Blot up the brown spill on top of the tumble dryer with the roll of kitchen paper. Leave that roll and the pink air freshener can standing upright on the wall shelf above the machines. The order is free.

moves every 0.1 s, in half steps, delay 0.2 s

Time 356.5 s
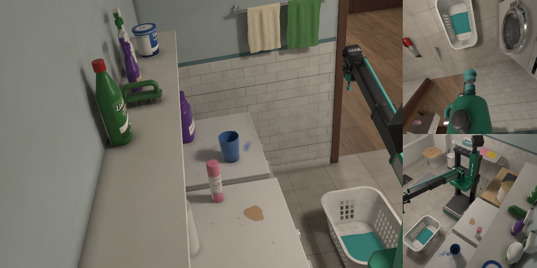C534 R643747672500600500400500491040e645706648

hold
R490502491501500503500
R478504476504502508500
R463506459508504513500
R450506446512504516500
R437510434512504521500
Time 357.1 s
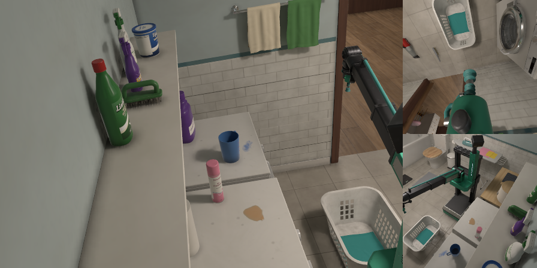C534 R639748668495600503400495493040e643707643

R430512423513506525500
R425512418512506527500
R424510417512506529500
R423512419509508530500
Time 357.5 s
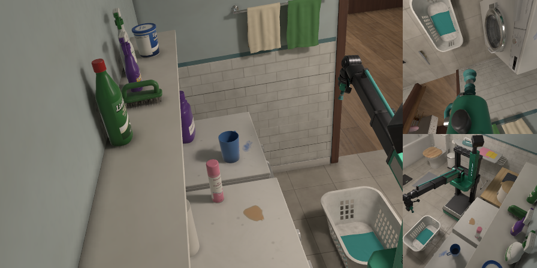C534 R625750653479597512402480495040e638710623

R422512416509508530500
R422512416507506532500
R422512414504506533500
R422512414500508532500
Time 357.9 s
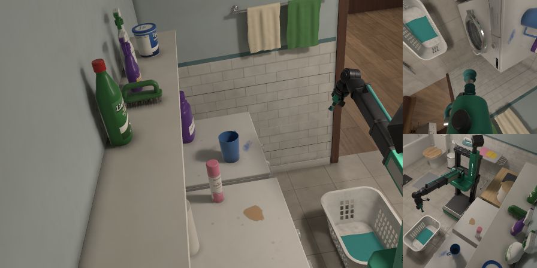C534 R609753635460590520409460498040e632716602

R422512416499508531500
R422512416498506533500
R420514414495504534500
R422512414492504533500
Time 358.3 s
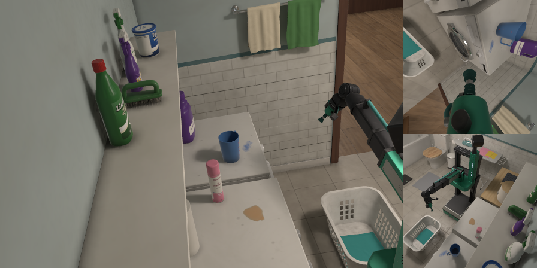C534 R593755618442578522420440503040e626724583

R420512414490506532500
R422512416488504532500
R424512417486504531500
R422512416483502532500
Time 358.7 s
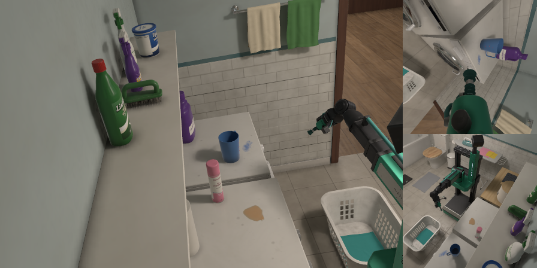C534 R577758600427565520436424510040e620732567

R420512414481502532500
R422512416478502531500
R424512417476502528500
R424512417474500528500
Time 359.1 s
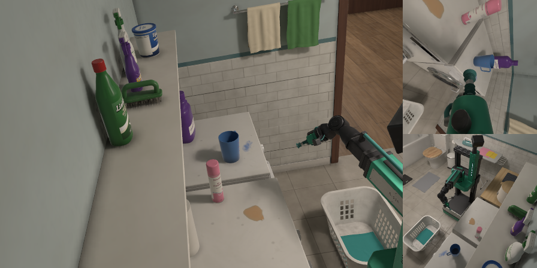C534 R561760583414549514454414523040e612741553

R424512415473500527500
R422512414471498524500
R422512416469498524500
R421514418467498523500
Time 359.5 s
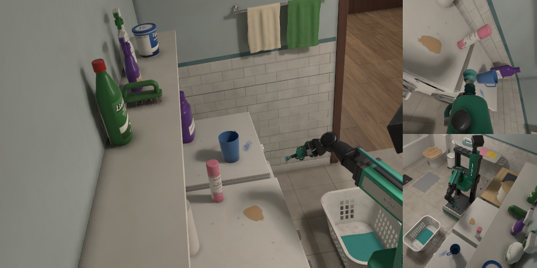C534 R545763565406535506470413540040e603749541

R420514420466498521500
R422516423465496516500
R421516425464496516500
R422518429464496516500
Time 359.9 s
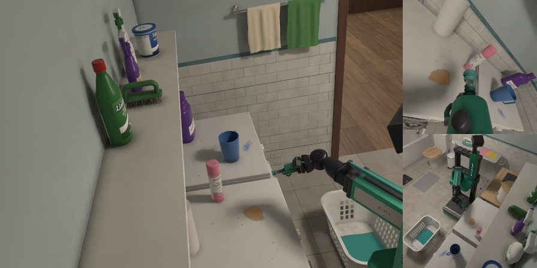C534 R529766548402521498481422559040e591757530

R421518431462496513500
R417522432461496511500
R417524436462496507500
R414526439462498507500
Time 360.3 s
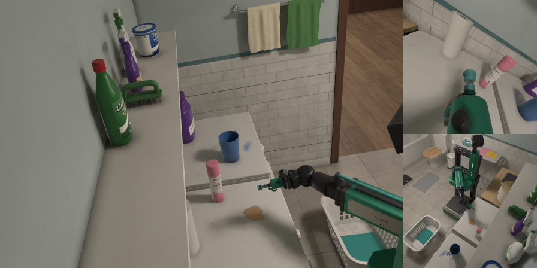C534 R512770534401511491486439578040e578764521

R411528444460498506500
R413530451461500504500
R411534455461500502500
R412534460462502501500
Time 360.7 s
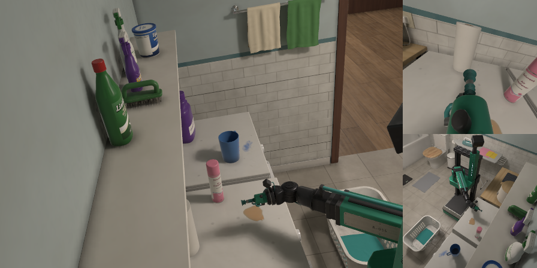C534 R494776522401504488487463592040e563772513

R412536466464502501500
R421536477466502500500
R433534485471504499500
R450526492479504500500
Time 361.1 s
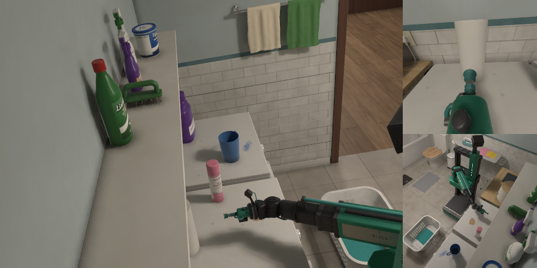C534 R476783514401500489489487599040e546779508

R462518494485502500500
R478512497490502499500
hold
hold
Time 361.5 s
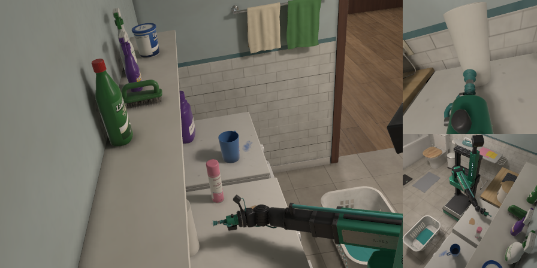C534 R468787513400500491491500600040e538783507

hold
R497500501500500500460
R484500503
R467500504
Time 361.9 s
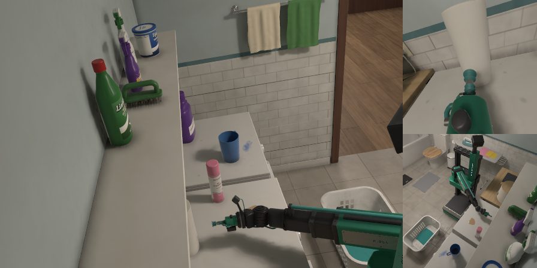C534 R468787513400500491491500600040e538783507

R452500506
R446500504
R447500502
R452500499
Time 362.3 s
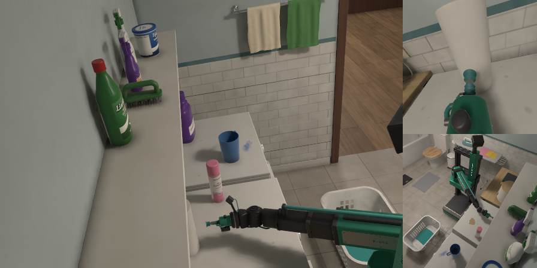C534 R459787514400500491491500600000e530784508

R461498498
R471498497
R485500500
R496500501
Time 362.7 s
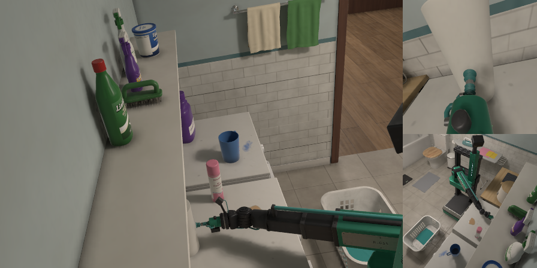C534 R451787513400500491491500600000e521784508

hold
hold
R504484501
R508468502
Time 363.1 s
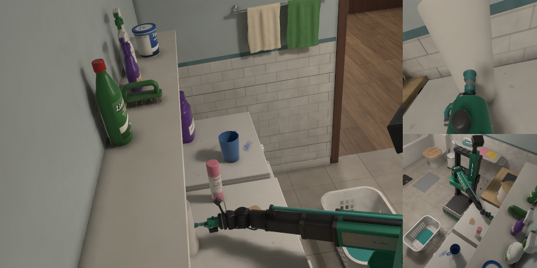C534 R450787513400500491491500600000e521784508

R524454510
R543450518
R569466528
R587484536
